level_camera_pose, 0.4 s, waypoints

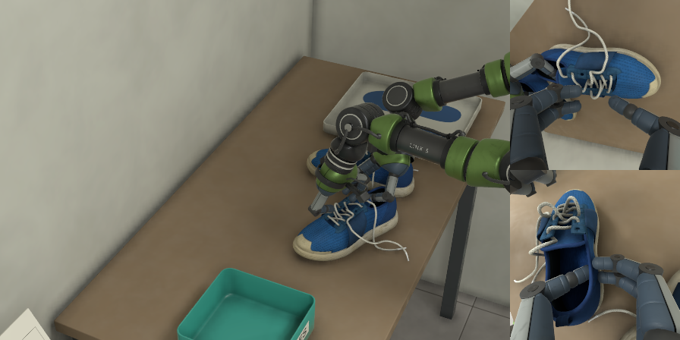R 224 1158 1476, -58 74 -33, -50 0 87, 0, tips 0 -10 129, 12 5 129, -12 9 131. L 167 1104 1395, 14 92 37, -79 33 -51, 34, tips 0 26 130, 12 -25 131, -12 -25 130. Base. Camera 1213, -1 59 81, 100 1 0
R556789619442574467450500587000t500500500i500500500m500500500 L542776599514592537421533449034t500500500i500500500m500500500 B500500500

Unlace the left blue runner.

R556791619442574467451500587001t500515489i500490494m500487492 L536772605540588525427547450034i500499500m500500501
